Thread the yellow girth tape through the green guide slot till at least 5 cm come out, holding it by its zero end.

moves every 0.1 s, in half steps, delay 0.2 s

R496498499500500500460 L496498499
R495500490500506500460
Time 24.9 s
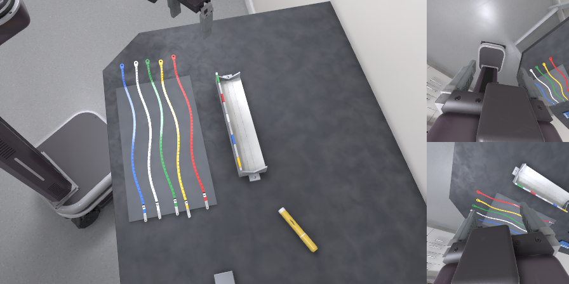C564 R479663413500600500574500433094e436551403 L412655481500600500574500433094e366546468

R495504473500516500460 L497498501
R495512441500534500475
R494520407500552500500
R491526385500564500500
R491528378498568499500
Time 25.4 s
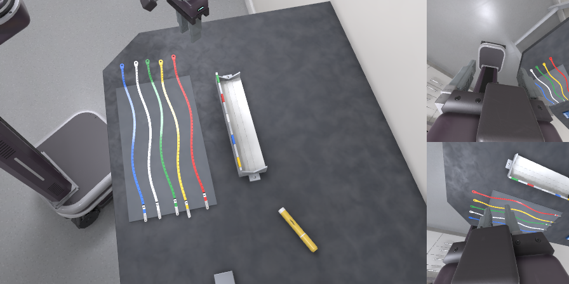C564 R479665403500600500560500420030e437552399 L412655481499600500574500433094e366546468

R490530378498570499500
R491532380498570499500
R492532383498568499500
R490534382498570499500
R491536380498570499500
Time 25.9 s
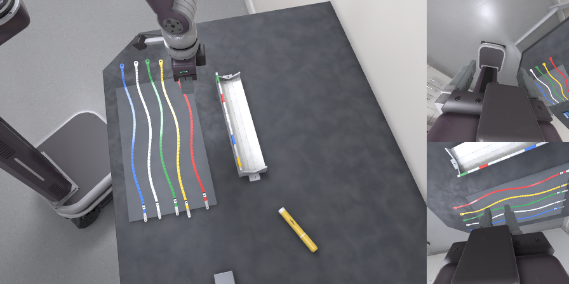C564 R477674371500600501501501400030e440557380 L412655481500600500574500433094e366546468

R493538381498570499500
R492542383498570499500
R491546385496568501500
R493552387496568501500
R491556391498570499500
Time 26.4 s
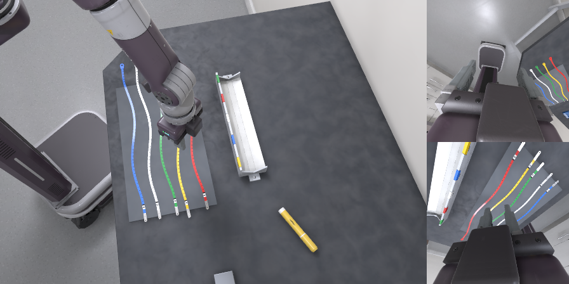C564 R476685340500600501441501420030e441569360 L412655481500600500574500433094e366546469

R492562406498566499500
R494566426496556499500
R496558452496544499500
R495542477498528499500
R498522493498514499500
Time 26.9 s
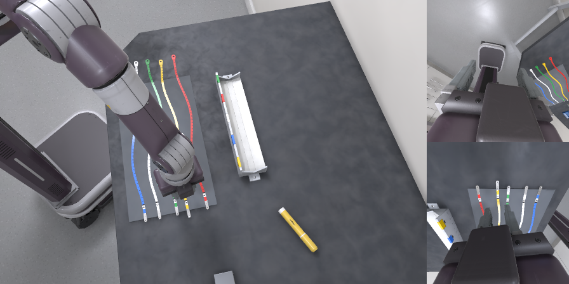C564 R475701315499600501406500465030e440589344 L412655480500600500574500433094e366546469

R498508499
R500500500499502497500
hold
hold
hold
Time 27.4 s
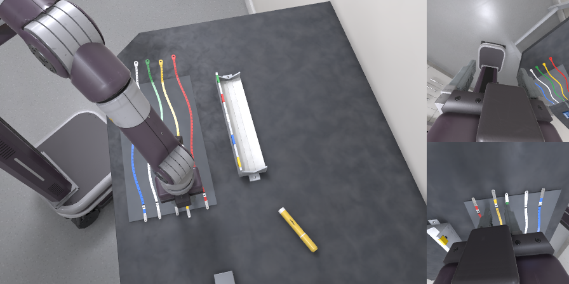C564 R475706314500600500403500475030e439596342 L411655481500600500574500433094e366546469

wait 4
R496496501
R496494501
hold
hold
R497498501500500500486
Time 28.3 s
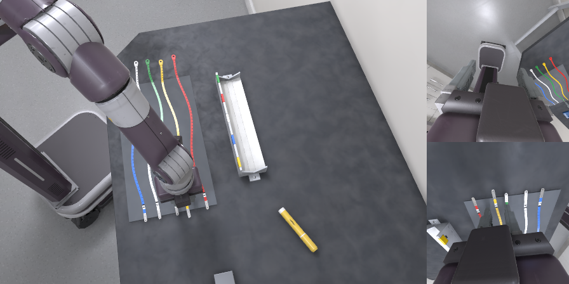C564 R475706314500600500403500475030e439595342 L412655481500600500574500433094e366546469

R498500499
R498506499
R501508498500498500500
R501508496
R501508496498498499500
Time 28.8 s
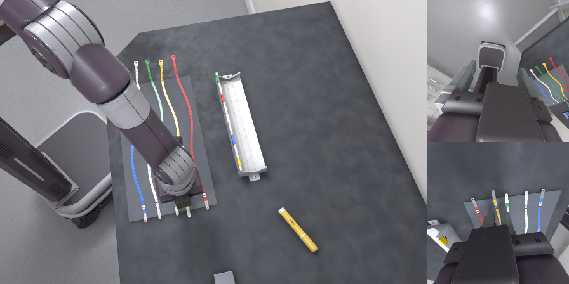C564 R475707313500600500403500475016e439596342 L412655481500600500574500433094e366546469

R499508497
R498508499
R498508499
R497510501
R497510501
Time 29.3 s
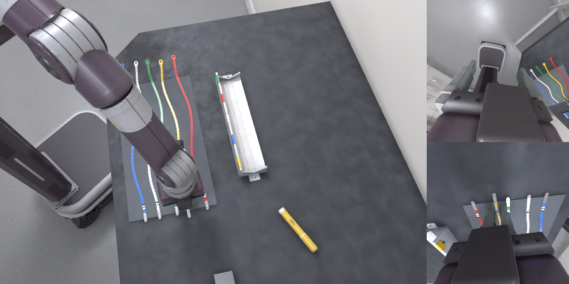C564 R475709313500600500404500473016e439600342 L412655481500600500574500433094e366546469

R497508501
R497498501
hold
hold
hold
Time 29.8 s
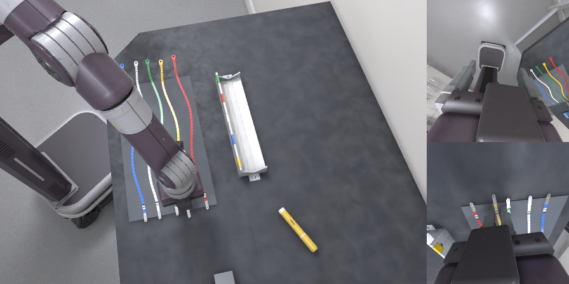C564 R475711313500600500404500474016e439602342 L411655481500600500574500433094e366546469

hold
hold
R498498499500500500484
hold
hold
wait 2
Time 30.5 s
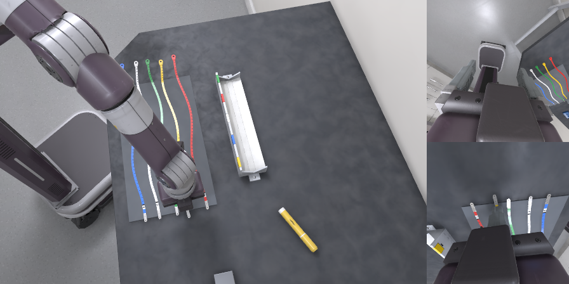C564 R475711313500600500404500473000e439602342 L412655481500600500574500433094e366546469

hold
R501490503500484500500
R507482505500464500500
R521484512500444500500
R536494517500430500500
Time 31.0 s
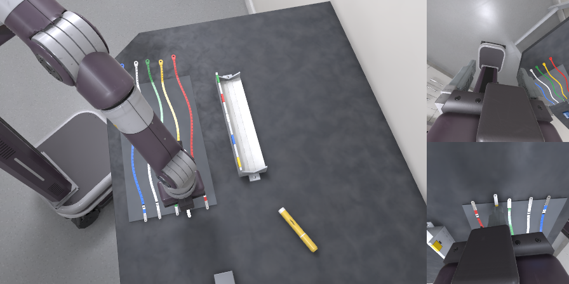C564 R476710313500600500406500465000e440601342 L412655481500600500574500433094e366546469

R548498521500424500500
R550498522500424500500
R543498523501424498500
R534498524501422498500
R527498526501422498500
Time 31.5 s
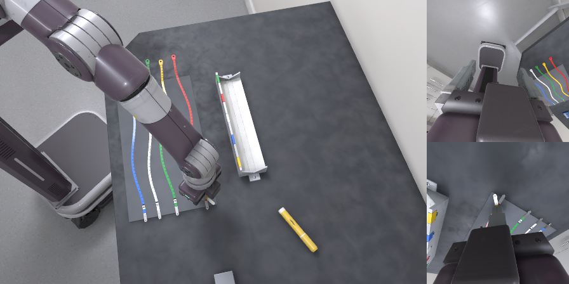C564 R487709318500600500447499415000e444604346 L412655481500600500574500433094e366546469

R524500529500422500500
R520500533500424500500
R517500536501422498500
R510502539501420498500
R505502542500418500500
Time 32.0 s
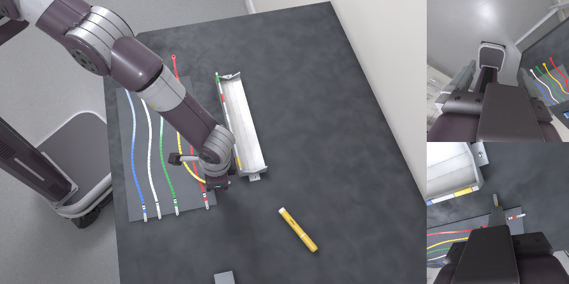C564 R495709327500600500524500403000e448608353 L412655481500600500574500433094e366546469

R498502548500414500500
R492504559500418500500
R488502572500444500500
R481498585502474501500
R475496595
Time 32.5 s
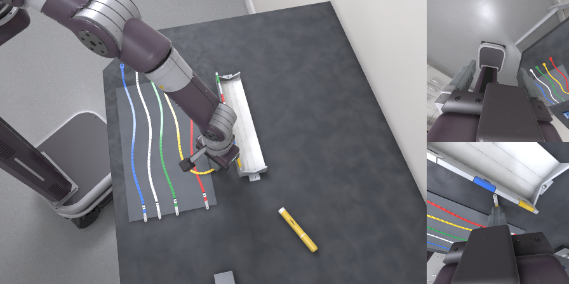C564 R495711339500600499580500440000e450605358 L412655481499600500574500433094e366546469

R474498599
R477498585500512500500
R479498567500526500500
R482498551502550501500
R485498543502572501500
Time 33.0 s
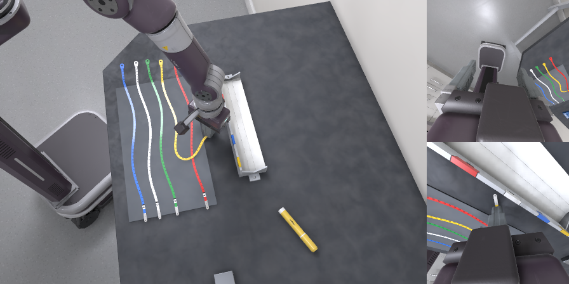C564 R490711363500600499580500440000e453596371 L412655481499600500574500433094e366546469

R486496540500590500500
R487496538500596500500
R487496542500596500500
R489494543501588498500
R493486533501564498500
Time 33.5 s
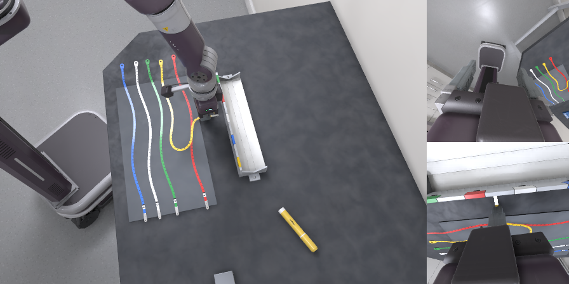C564 R487711375500600499519499402000e453593379 L412655481499600500574500433094e366546468

R497480522502538501500
R498486512502518501500
R499494504
hold
hold
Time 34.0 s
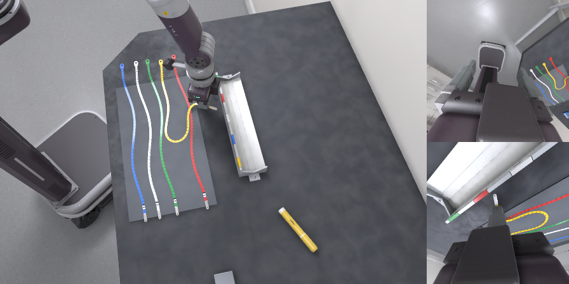C564 R486708381500600500477500403000e453590384 L412655481499600500574500433094e366546468

hold
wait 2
R495494507500494500500
R495492515501486498500
R491488525499478497500
R491486531499474496500
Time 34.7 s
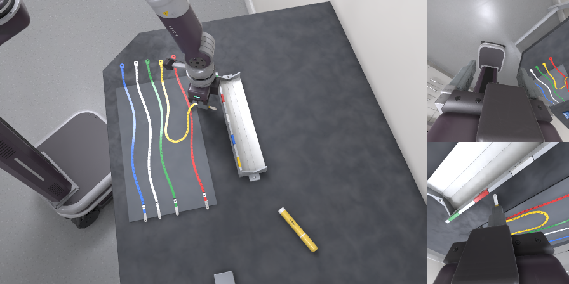C564 R486708382500600500478500402000e453589384 L412655481499600500574500433094e366546468

R490484535501472496500
R493484533501470496500
R493486533499468496500
R495486532499470496500
R495490526501478498500
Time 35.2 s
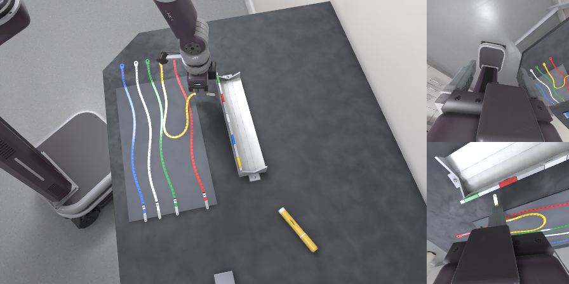C564 R484705390503600500502500400000e452585390 L412655481499600500574500433094e366546468

R499492515500488500500
R498496506500494500500
hold
hold
hold
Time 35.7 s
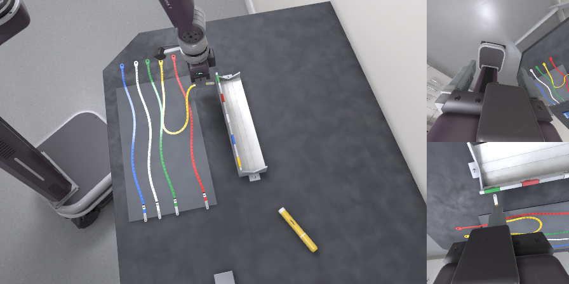C564 R484703396505600501520500402000e451583394 L412655481499600500574500433094e366546468

hold
R497496501
R502494501
R504494501
R504496501
R504498501
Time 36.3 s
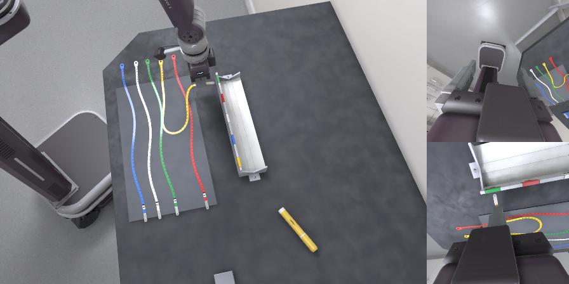C564 R484703396505600501520500402000e451583394 L412655481500600500574500433094e366546468

R506498502
R508496503
R508496503
R510498501
R510500501
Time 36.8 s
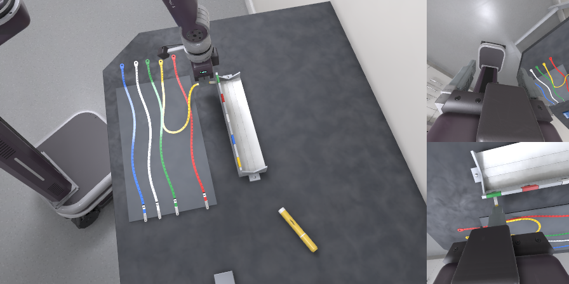C564 R486703396505600501520500402000e452583394 L412655481500600500574500433094e366546468

R508500501
R508500503
R508500503
R508500501
R508500501
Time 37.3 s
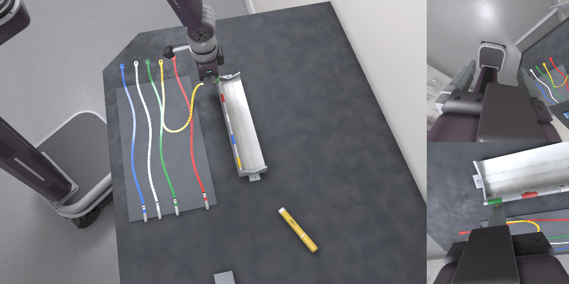C564 R489703397505600501520500402000e452585394 L412655481500600500574500433094e366546468

R508500501
hold
hold
hold
hold
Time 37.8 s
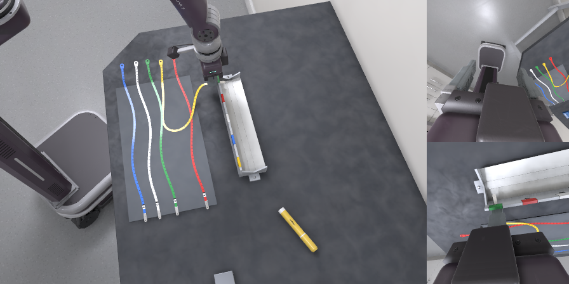C564 R492704397505600501520500402000e453587394 L412655481500600500574500433094e366546468

R497496501500500500514
hold
R498498499500500500506
R496492499
R494480500500500500504
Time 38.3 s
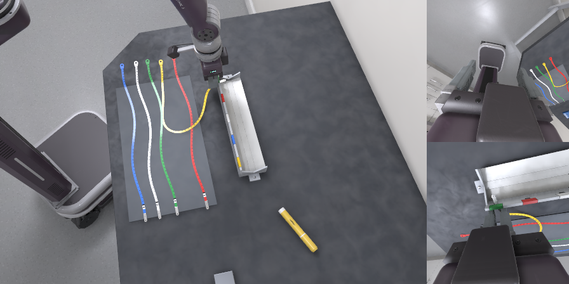C564 R492704397505600501520500402020e453587394 L412655481500600500574500433094e366546468

R494474500
R498472499
R506476500
R518482504
R525490507
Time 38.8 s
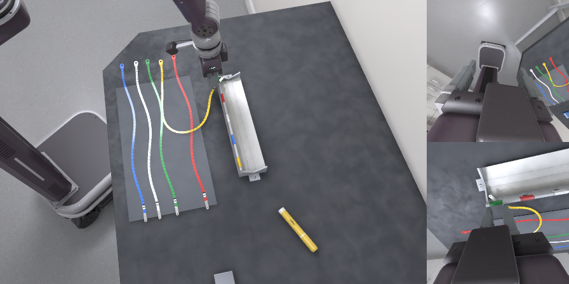C564 R491699397505600501520500402024e452583394 L412655481499600500574500433094e366546468

R530494506
R526500505
R521502505501500498500
R511502504
R504500501
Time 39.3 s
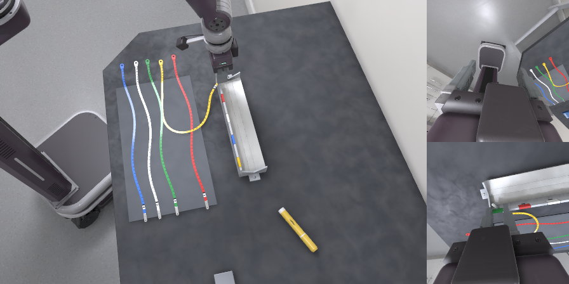C564 R498697398504600501520500402024e454585395 L412655481500600500574500433094e366546468

hold
hold
R498498499500500500493
R501502504
R503508510
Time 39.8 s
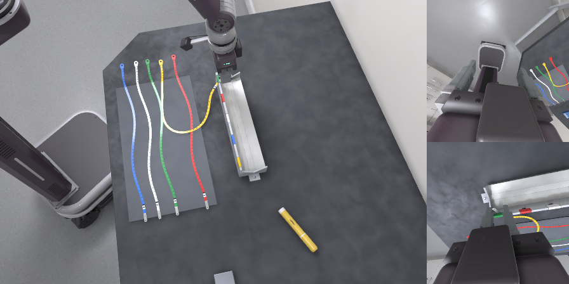C564 R500698399505600501520500402024e454586395 L412655481500600500574500433094e366546468

R503514510
R502518507
R501516504
R499512502
R497508501
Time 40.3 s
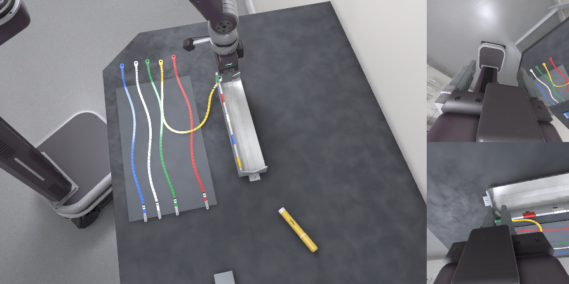C564 R501701401504600501520500402017e455590396 L412655481500600500574500433094e366546468

R497504501
R498500499
R497498497
R498498493
R499498491
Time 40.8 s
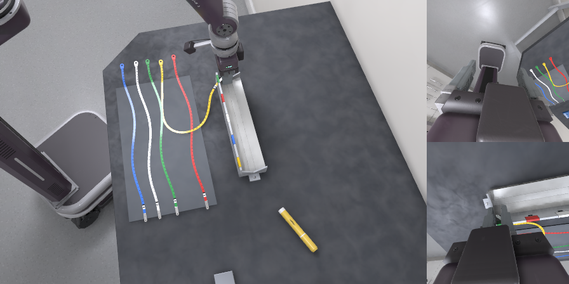C564 R502704401505600501520500402017e455593397 L412655481500600500574500433094e366546468

R499498491
R499498491
hold
hold
hold
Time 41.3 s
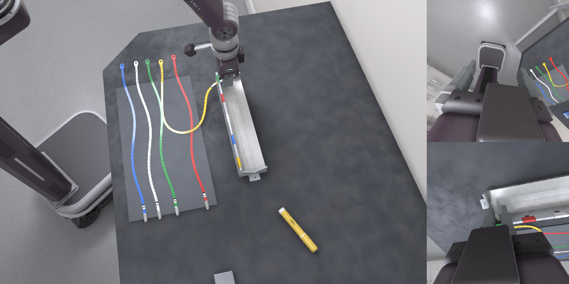C564 R502704399505600501520500402017e455593395 L412655481500600500574500433094e366546468

hold
hold
hold
hold
hold
hold
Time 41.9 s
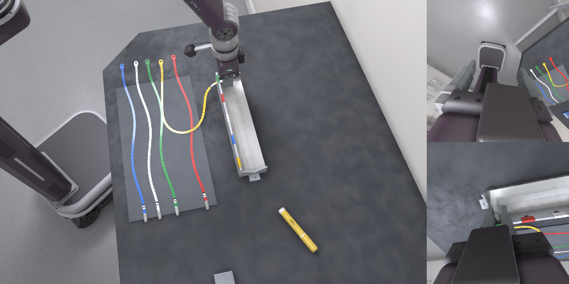C564 R502704399505600501520500402017e455593395 L412655481499600500574500433094e366546468

hold
R496500501
R494500500500500500497
R496500501
R497498501501500498497
hold
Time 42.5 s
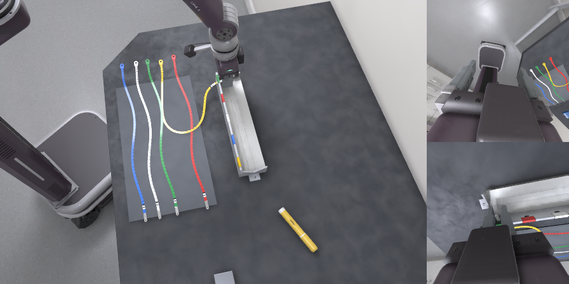C564 R502705399505600501520500402014e455593395 L412655481500600500574500433094e366546468

R496498499500500500497
hold
R496496499500500500497
hold
hold
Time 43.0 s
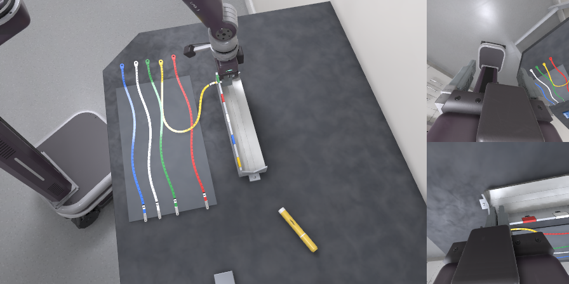C564 R502705399505600501520500402007e455593395 L412655481500600500574500433094e366546468

hold
R502494501
R510492501500500500507
R521488505499500497500
R533486507
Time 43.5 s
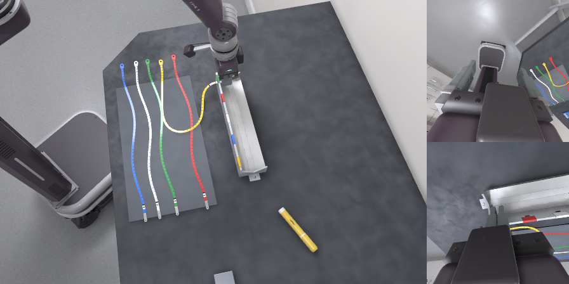C564 R502705399505600501520500402006e455593395 L412655481500600500574500433094e366546468

R539486509501500496500
R537492511501500496500
R537496509
R537498509501500496500
R537504509501500496500
